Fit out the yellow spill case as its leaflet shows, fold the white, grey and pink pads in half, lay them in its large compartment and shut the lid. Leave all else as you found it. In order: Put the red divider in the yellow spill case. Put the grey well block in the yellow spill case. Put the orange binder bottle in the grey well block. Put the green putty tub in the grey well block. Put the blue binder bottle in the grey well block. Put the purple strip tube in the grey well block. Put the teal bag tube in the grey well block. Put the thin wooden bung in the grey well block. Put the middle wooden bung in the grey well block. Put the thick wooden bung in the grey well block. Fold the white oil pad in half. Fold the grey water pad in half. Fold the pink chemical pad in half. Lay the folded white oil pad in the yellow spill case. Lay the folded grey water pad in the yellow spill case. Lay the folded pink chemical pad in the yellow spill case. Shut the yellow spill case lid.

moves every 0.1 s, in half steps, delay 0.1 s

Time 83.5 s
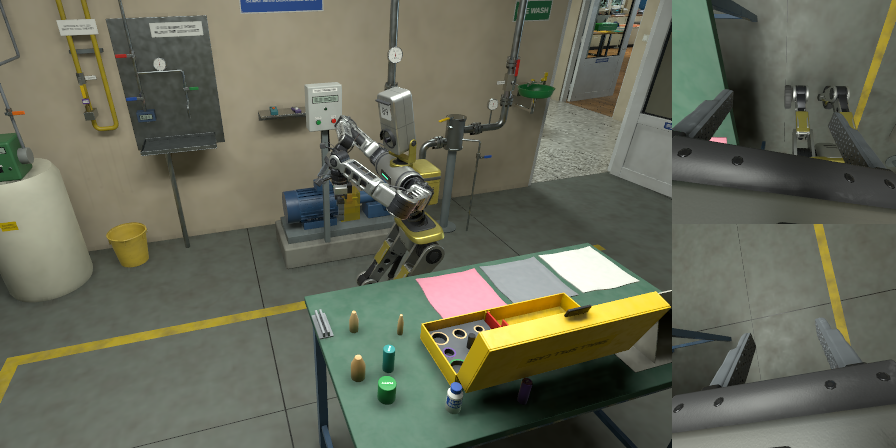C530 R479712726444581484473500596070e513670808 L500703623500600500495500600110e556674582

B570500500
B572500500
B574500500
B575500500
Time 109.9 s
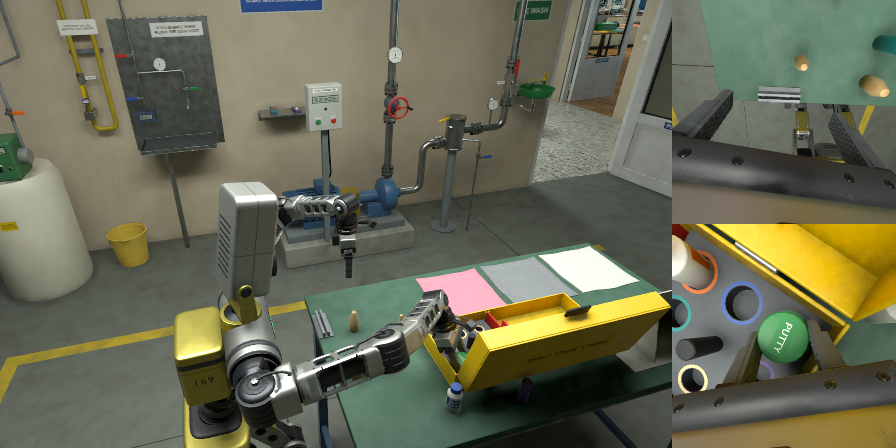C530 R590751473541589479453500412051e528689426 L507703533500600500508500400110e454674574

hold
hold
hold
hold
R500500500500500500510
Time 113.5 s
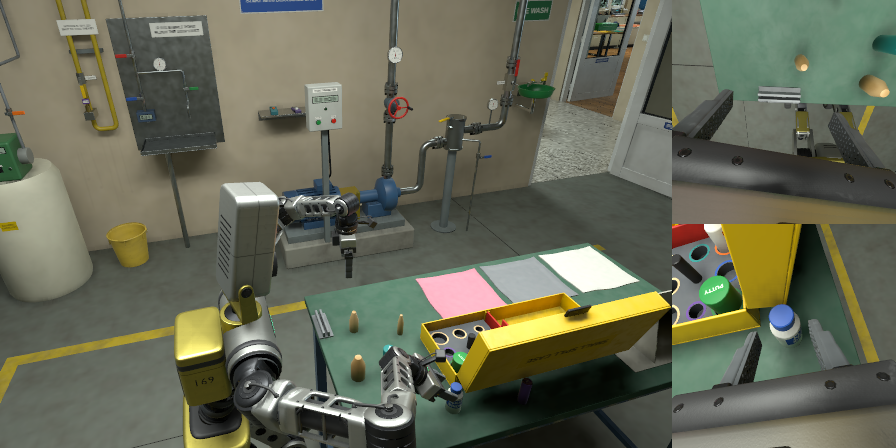C530 R572742444572567520526500404055e521678367 L507704533500600500508500400110e454674574

R505506502
R511514503
R518522504
R522524506
R524526507
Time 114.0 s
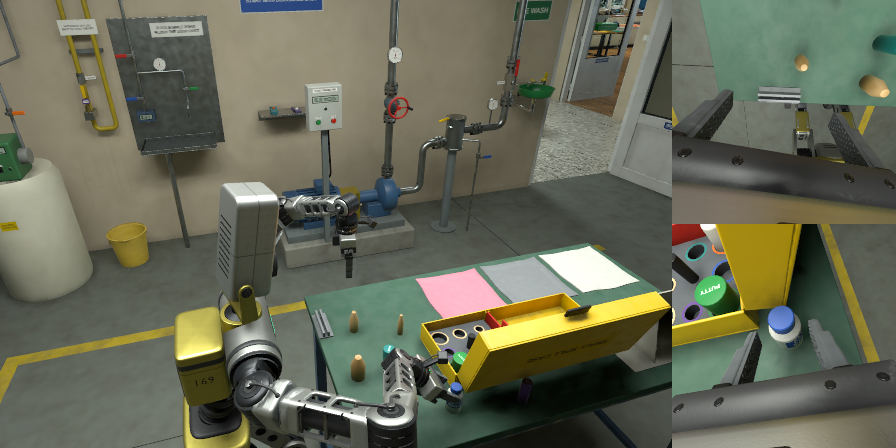C530 R574745444572567520526500404055e522679369 L507704533500600500508500400110e454674574

R522526506
R516522505
R511516503
R507506501
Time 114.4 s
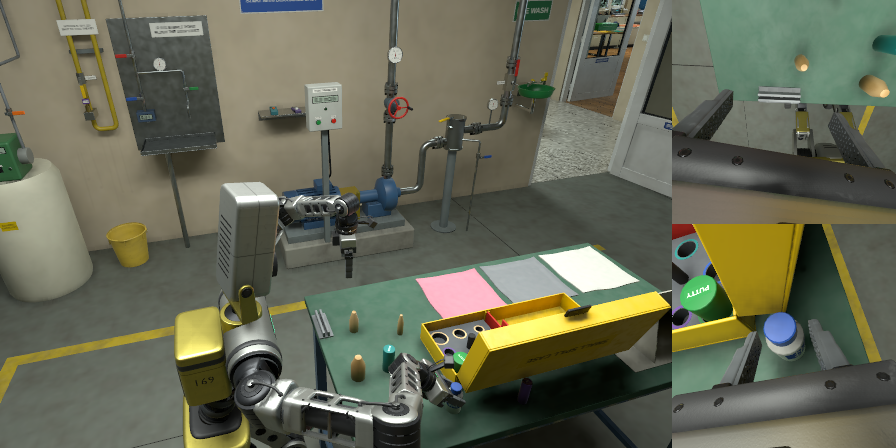C530 R579750446571567520526500404055e524682372 L507704533500600500508500400110e454674574

R503502501
R500500500
R500500500500500500460
R500500500500500500460
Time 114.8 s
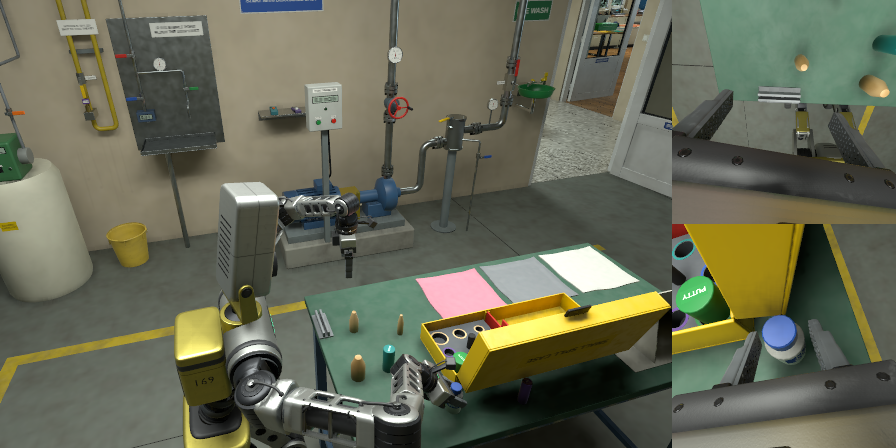C530 R580751446572567520526500404055e525683372 L507704533500600500508500400110e454674574

R500500500500500500460
R500500500500500500490
R500500500500500500490
R500500500500500500490
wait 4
R493484499
R486466499e491476491
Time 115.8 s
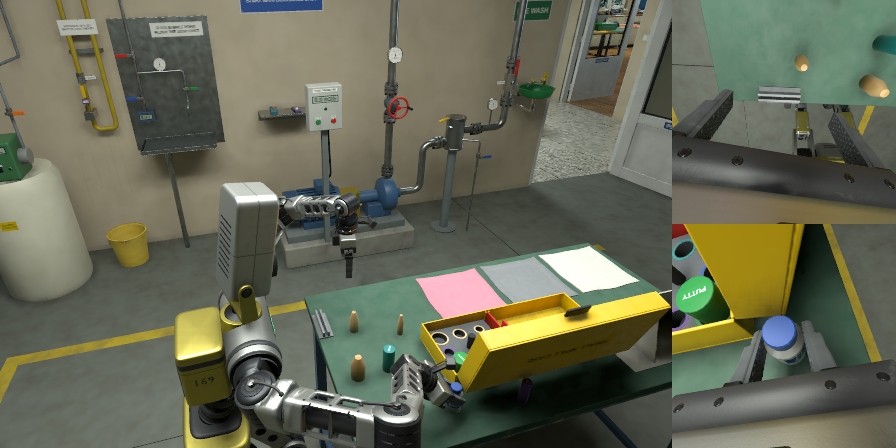C530 R580751446572567520526500404041e525683372 L507704533500600500508500400110e454674574

R479446503500502500500e489468492
R475438509500506500500e492464507
R473438526500512500500e501462527
R469444540500516500500e509464550
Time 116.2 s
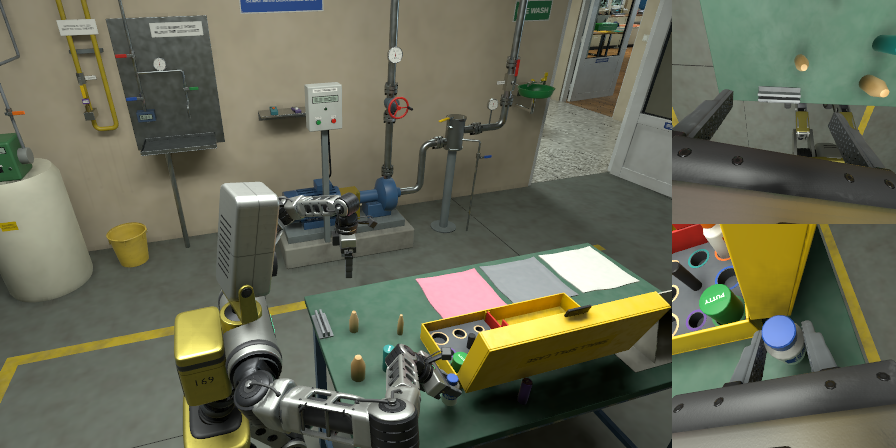C530 R576741446572567518525500403041e523677371 L507703533500600500508500400110e454674574

R471450548500518500500e512466560
R478454551500518500500e511466569
R494464556500520500500e513476577
R509476561500518500500
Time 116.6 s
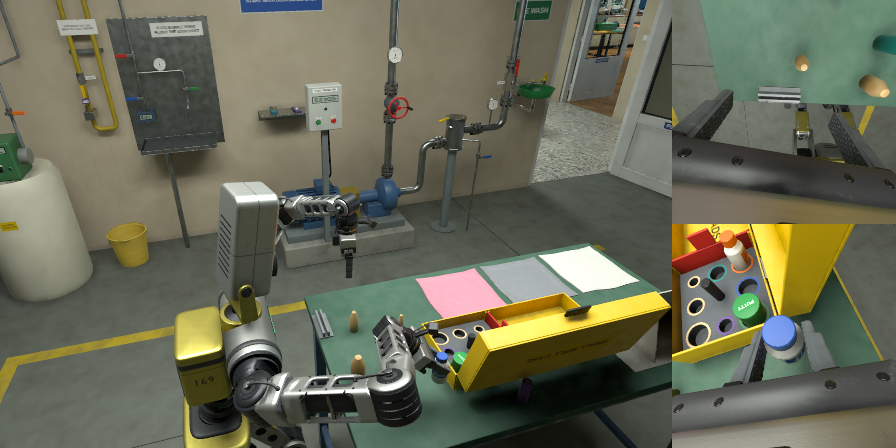C530 R570730456574567509512500401041e525669383 L507704533500600500508500400110e454674574

R524488564500518500500
R534492561499516498500
R546496550499514498500
R559498536502510499500
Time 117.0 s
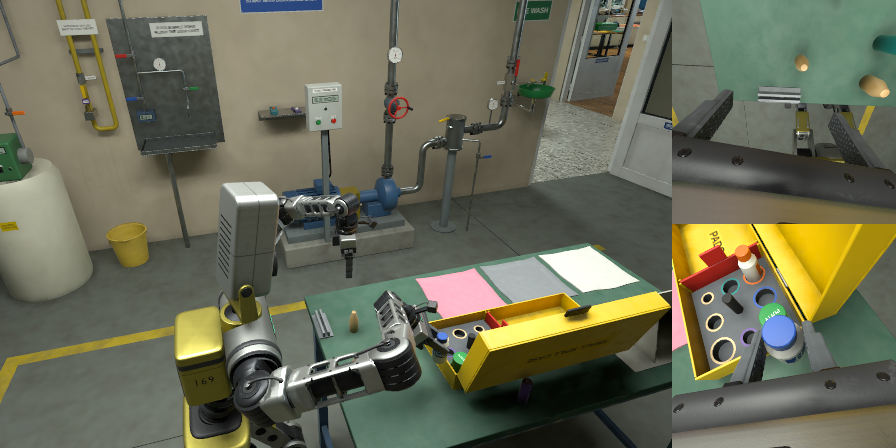C530 R574727469574567499498500400041e527669401 L507704533500600500508500400110e454674574

R569502522502506499500
R577502512500504500500
R580502509499504498500
R580502509
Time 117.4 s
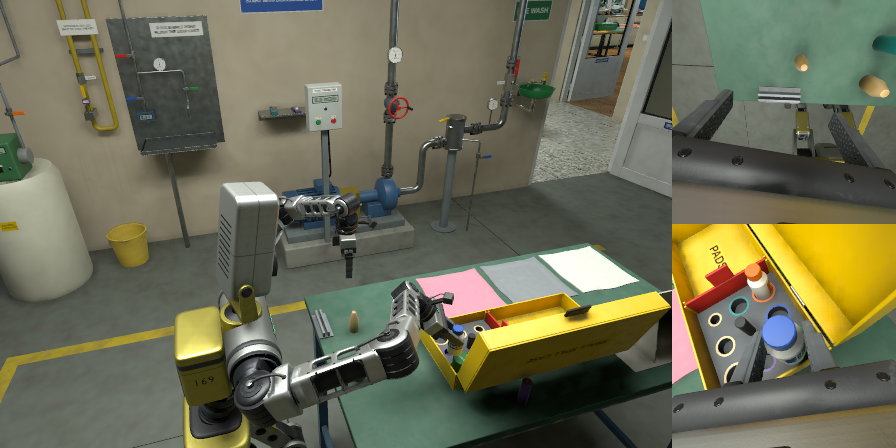C530 R588727475574567494492500400041e528673411 L507704533500600500508500400110e454674574

R576504509501502497500
R571508509502504499500
R556526506
R536542503
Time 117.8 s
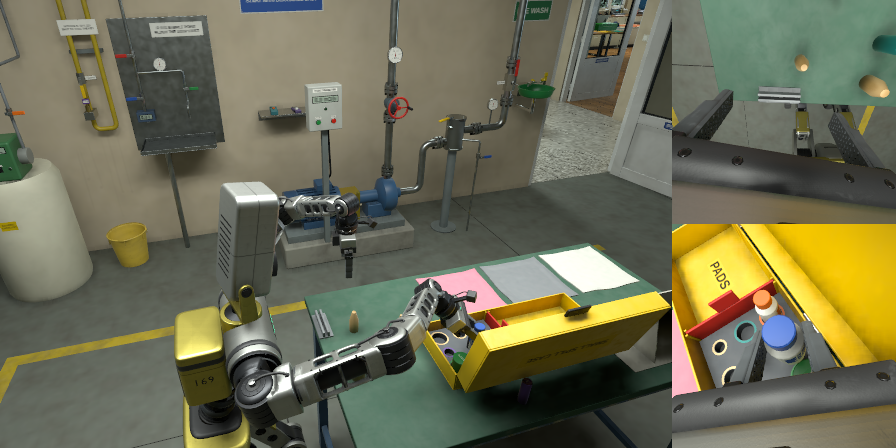C530 R604728477574567492489500401041e528680420 L507704533500600500508500400110e454674574

R518544499499500498500
R506536499
R501520502
R500508500
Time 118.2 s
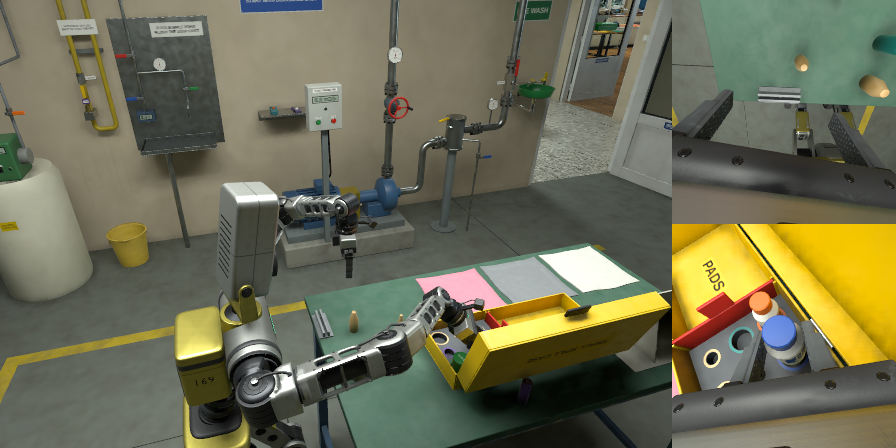C530 R609736478574567491488500401041e528687424 L507704533500600500508500400110e454674574

hold
hold
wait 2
R500502500
R500506500
